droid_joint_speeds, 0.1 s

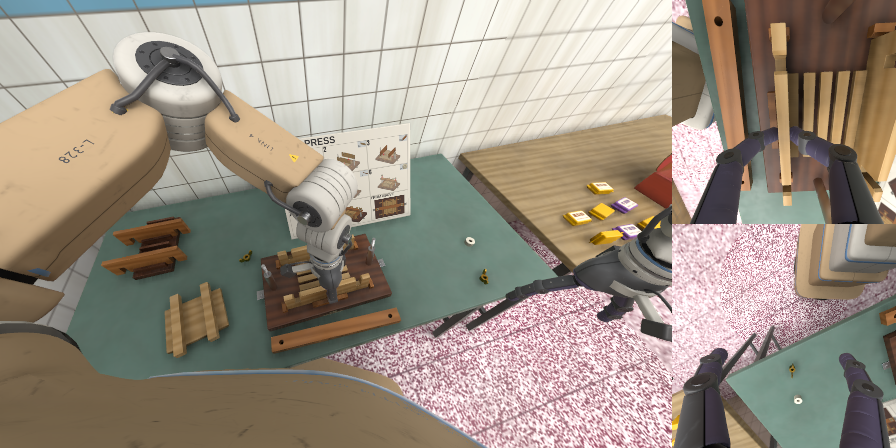R joints 126 48 -130 123 -67 12 70, 330 -332 179, 0 0 -100, 0 100 0, 126, tips 0 -74 146, 0 74 147. L joints 99 1 -118 108 -61 -1 45, 303 90 73, 1 1 -100, 87 50 2, 7, tips 0 12 145, 0 -11 146. Torso joints 533. Base. Head 14 52. Camera 92 17 596, 60 15 -78, 25 -97 0

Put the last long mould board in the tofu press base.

[0.00, 0.00, 0.00, 0.00, 0.00, 0.00, 0.00, 0.00, 0.000, 0.000, 0.000, 0.000, 0.000, 0.000, 0.00, 0.00, 0.00, 0.00, 0.00, 0.00, 0.00, 0.90, 0.000, 0.025, 0.001, 0.000, -0.025, 0.002, 0.000, 0.000, 0.000, 0.00, 0.00, 0.00]
